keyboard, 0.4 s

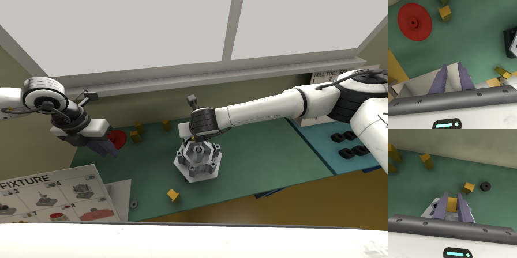R 0 464 339, -10 86 50, 98 0 20, 24. L -310 429 223, 0 100 0, 100 0 -2, 31. Base. Head 1 52. Camera 605, 0 79 62, 100 0 0

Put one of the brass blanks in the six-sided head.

R> f4 w1 z15 L> f2 w7 i1 q1 z23
